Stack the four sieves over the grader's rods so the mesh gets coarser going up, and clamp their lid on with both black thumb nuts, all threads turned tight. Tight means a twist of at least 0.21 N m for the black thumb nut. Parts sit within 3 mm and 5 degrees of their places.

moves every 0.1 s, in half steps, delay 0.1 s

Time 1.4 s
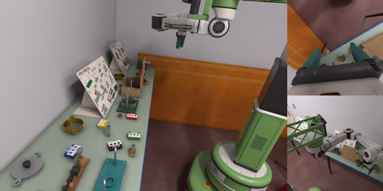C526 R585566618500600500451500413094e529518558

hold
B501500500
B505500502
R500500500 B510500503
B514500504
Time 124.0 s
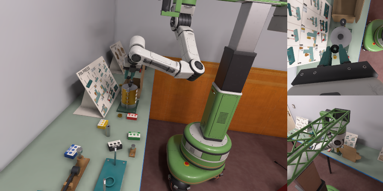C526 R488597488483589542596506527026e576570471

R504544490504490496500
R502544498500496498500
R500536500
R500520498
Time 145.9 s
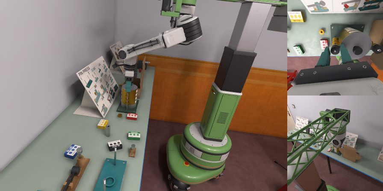C526 R489615485500600500493500600035e554518452

R500500500500442498500
R500500500500418500500
R500500500500404500500
R500500500498398500500
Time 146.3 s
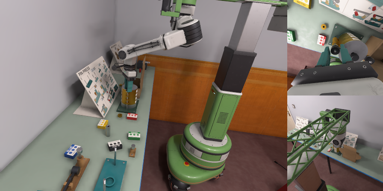C526 R489615485500600501449500586035e556521452

R500500500498396500500
R500498500500396500500e510518502
R502498500500396500500
R500500500500396500500
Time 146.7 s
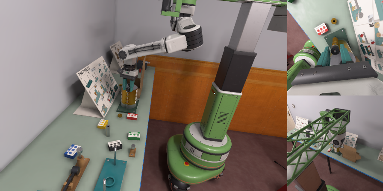C526 R489615485500600500403500525035e558526452

R500500502500398500500
R500500500498398500500
R500500500498396500500e508524504
R500500500500396500500
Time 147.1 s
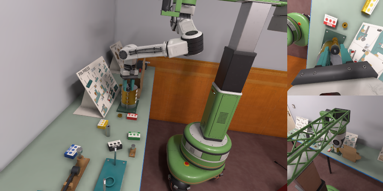C526 R489615485500600500413500451035e561532453

R500498500500396500500
R502498502500396500500
R500500500500396500500e510528508
R500500500500396500500
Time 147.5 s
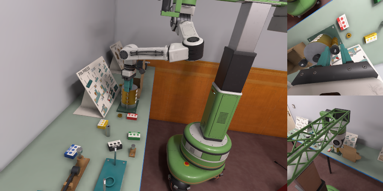C526 R489615485500600500473500404035e564539455

R500500500500396500500
R500500500500398500500
R500500500500398500500e508536514
R500500502500396500500
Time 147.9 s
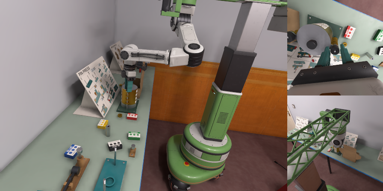C526 R489615485500600500548500412035e566547457

R500500502500396500500
R500498500500396500500e506540520
R500500500500396500500
R500500500500396500500
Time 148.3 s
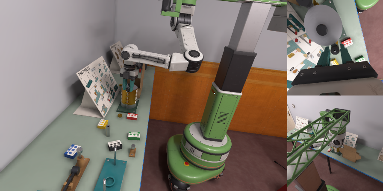C526 R489615485500600500596500471035e568555461

R500500500500396500500e504542524
R500500500500398500500
R500500500500400500466e500520512
R500500502500412500500e498510506
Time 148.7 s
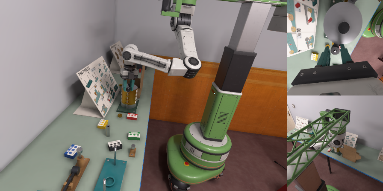C526 R489615485500600501589500546035e569565467

R500498500500430498500
R500498500500460500500
R500500500498486500500
hold
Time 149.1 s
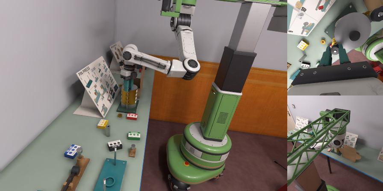C526 R489615485500600500562500579026e569568469

R500500500500500500500
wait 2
R500500500500530500500
R500500500500564500500e500468480
R500500500500588500500
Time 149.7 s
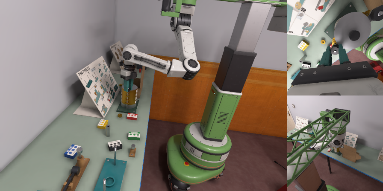C526 R489615485500600500568500573025e569567468

R500500500500602500500e496450470
R500500500500610500500
R500500500500612500500
R500500500500612500500e492452476
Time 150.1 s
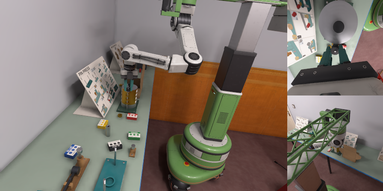C526 R489615485500600500600500509025e568557462

R500498500500612500500
R500498500500612500500
R500498500500612500500e488458484
R500498500500612500500
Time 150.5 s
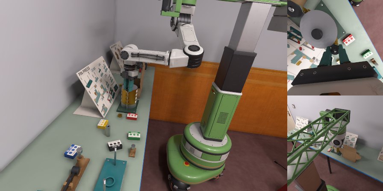C526 R489615485500600500574500432025e566548458

R500498500500610500500
R500498500500610500500e486460488
R500498500500612500500
R500498500500612500500
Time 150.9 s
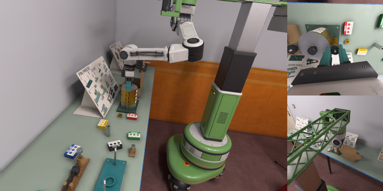C526 R489615485500600500500500400025e564539455

R500498500500612500500e486464492
R500498500500612500500
R500498500500612500500
R500498500500612500500
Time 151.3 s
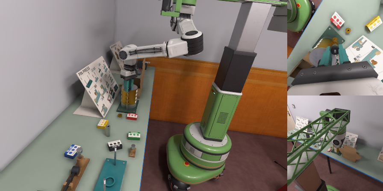C526 R489615485500600500426500433025e561532453

R500498500500612500500e482466496
R500498500500612500500
R500498500500610500500
R500498500500610500500
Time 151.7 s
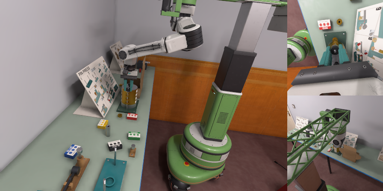C526 R489615485500600500401500510025e558525452

R500498500500612500500
R500498500500612500500e486470498
R500498500500610500510
R500498500500596500509
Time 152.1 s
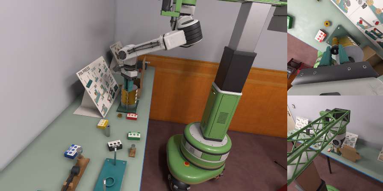C526 R489615485500600500440500580025e555520452

R500498500500576500500
R500498500500544500500
R502498500
hold
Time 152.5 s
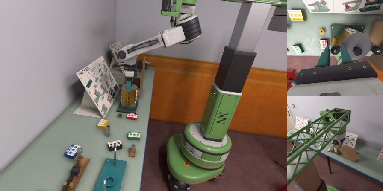C526 R489615485500600500492500600034e553518452

hold
hold
hold
R500500500500470500500
R500500500500438500500
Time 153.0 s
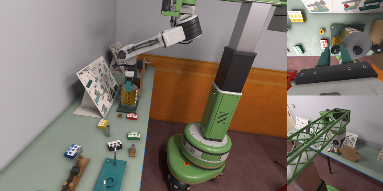C526 R489615485500600500490500600034e554517452

R500500500500412500500e508514500
R500500500500396500500
R500500500500390500500
R500498500500390500500e508520502
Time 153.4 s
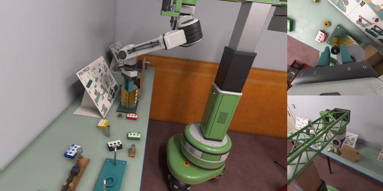C526 R489615485500600500429500571034e556521452

R500500502500388500500
R500500502498388500500
R500500500500388498500e510522502
R500498500500388498500
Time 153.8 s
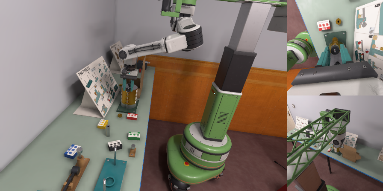C526 R489615485500600500400500496034e558526452

R500498500500388500500
R502500500498390500500
R500500500500390500500e512530506
R500500502500388500500
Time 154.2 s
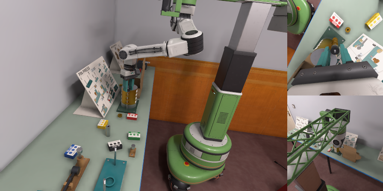C526 R489615485500600500436500423034e561532453

R500500500500388500500
R500500500500388500500e510532508
R500500500500388500500
R500500502500390500500
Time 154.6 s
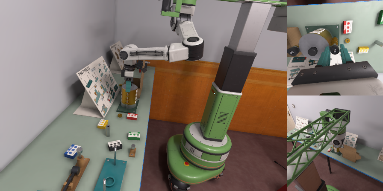C526 R489615485500600500514500401034e564539455

R500498502500390498500
R500500500500388498500e508538514
R500500500500388500500
R500500500498388500500
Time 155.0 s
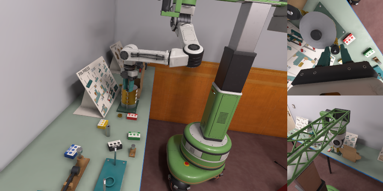C526 R489615485500600500583500444034e566547457

R502500500498390500500e508542520
R500500500500390500500
R500498500500388500500e506544524
R500500500500390500466
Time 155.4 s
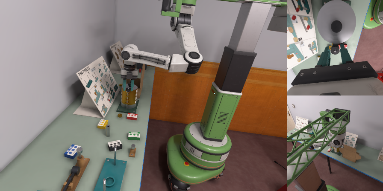C526 R489615485500600500597500523034e568557462

R500500500500404500500
R500500502500424500500e502532520
R500500502500458500500
R502500500498486500500
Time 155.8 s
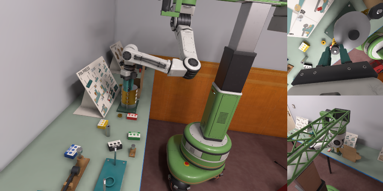C526 R489615485500600500564500577027e569566467

hold
hold
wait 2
R502500500500530500500
R502500500500560500500
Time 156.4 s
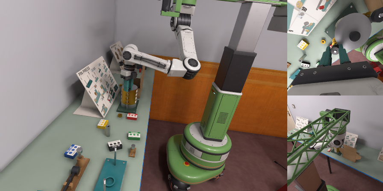C526 R489615485500600500561500579026e569567468

R502500500500584500500e496460476
R502500500500598498500
R500500498500604498500
R500500498500606500500e492452474
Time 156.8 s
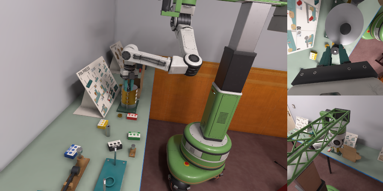C526 R489615485500600500594500534026e569560463

R500498498500606500500
R500498498500606500500
R500498500500606500500e488456482
R500498500500606500500
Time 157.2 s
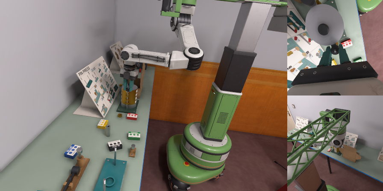C526 R489615485500600501591500458026e567551459

R500498500500606500500e488456484
R500498500500606502500
R500498500500606502500
R500498500500604500500e486462488
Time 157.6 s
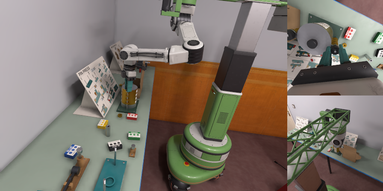C526 R489615485500600500535500406026e565542456

R500498500500604500500
R500498500500604500500
R500498500500604500500e488464492
R500498500500604500500
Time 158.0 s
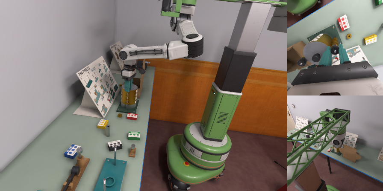C526 R489615485500600500458500409026e562535454

R500498500500606500500
R500498500500606500500
R500498500500604500500e486470496
R500498500500604500500
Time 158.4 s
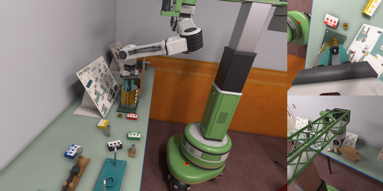C526 R489615485500600500406500465026e559528452

R500498500500604500500
R500498500500604500500
R500498500500604500500e486472498
R500498500500604500500
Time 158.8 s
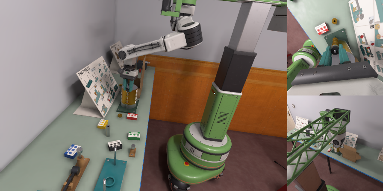C526 R489615485500600500409500541026e557523452

R502498500500606500500
R502498500500604500500
R502498500500592500500
R500498500500574500500e498496500
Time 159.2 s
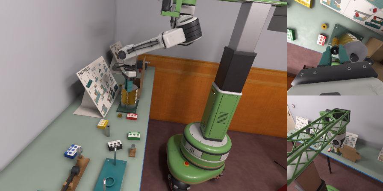C526 R489615485500600500462500593027e554519452

R500498500500542500500
hold
hold
R500498500500502500510
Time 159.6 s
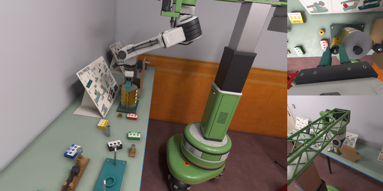C526 R489615485500600500496500600027e554518452

R500498500500500500508
hold
R500498500500500500500
hold
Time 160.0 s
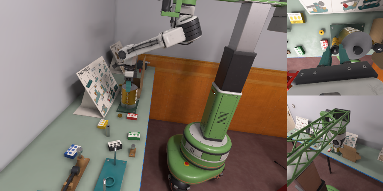C526 R489615485500600500496500600026e554518452

hold
hold
hold
R500500500500472500500
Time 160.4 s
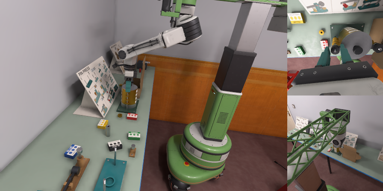C526 R489615485500600500496500600035e554518452

R500500500500442500500
R502500500500418500500
R502500500500404500500
R500498500500398500500
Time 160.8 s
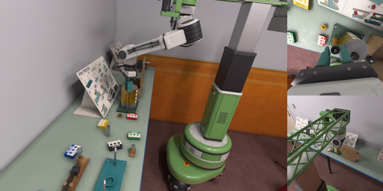C526 R489615485500600500451500587035e556521452

R500498500500398500500e510520502
R500500500500398500500
R500500502500400500466
R500500500500412498500e506518502
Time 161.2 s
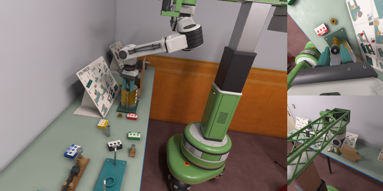C526 R489615485500600500404500530035e558526452

R500498500500430498500
R500500500500458500500
hold
hold
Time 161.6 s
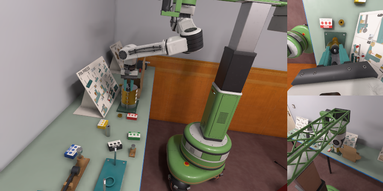C526 R489615485500600501401500487027e560529453

hold
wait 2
R500500500500524500500
R500500500500548500500
R500500500500558500500
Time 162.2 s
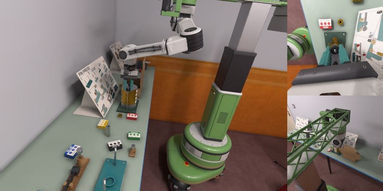C526 R489615485500600501400500499027e560529453

R500500500500556500500
R500500500500536500500
hold
hold
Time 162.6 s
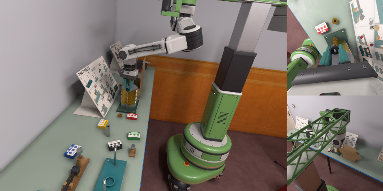C526 R489615485500600501404500529025e559527452

R500500500498504500516
hold
R500500500500502500500
hold
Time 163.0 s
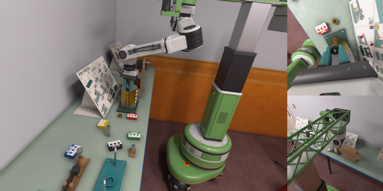C526 R489615485500600500405500530030e558527452

hold
hold
hold
hold
R502492500500490500500
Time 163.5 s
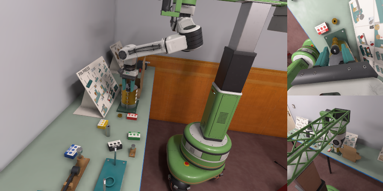C526 R489615485500600500405500530041e558527452

R500482502500478500500e502488498
R500468502500460500500
R500462504500444500500
R504472518500436500500
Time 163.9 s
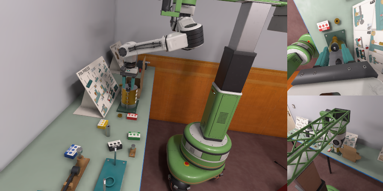C526 R489610485500600500400500509041e559525452

R504486538500432500500
R504496556500422500500e482520504
R506500566500410498500
R508500572500404498500
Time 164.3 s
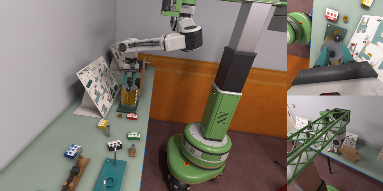C526 R490608494500600500411500455041e558527452

R508500574500402500500
R506498572500402500500
R506500570500404500500
R506504560500414500500e472548518
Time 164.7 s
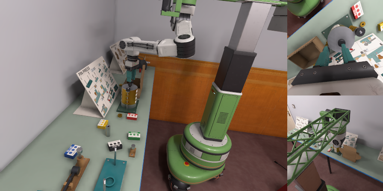C526 R491607510500600500463500407041e553537455

R506508544500428498500e480546518
R504520524500436498500e496546518
R500534510500440500460
R500532502500454500500
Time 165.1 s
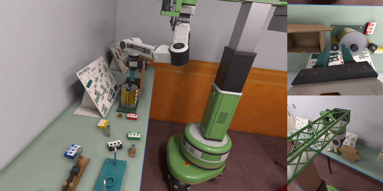C526 R492611518500600500516500401041e550548459

R502522500500470500500
R500510500500486500500
R500504500500496500500
hold
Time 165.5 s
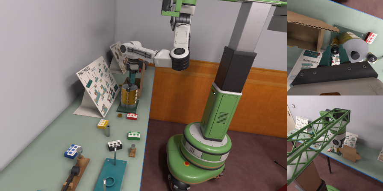C526 R492615518500600500535500406026e552554461

hold
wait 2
R500502500500530500500
R500502500500562500500
R500502500500588500500
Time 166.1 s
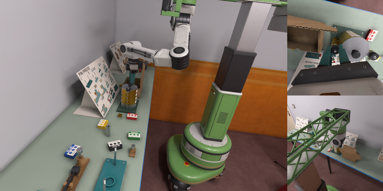C526 R492615518500600500521500402025e552553461

R500502500500604500500
R500500500500612500500e470440482
R500500500500614500500
R500500500500614500500
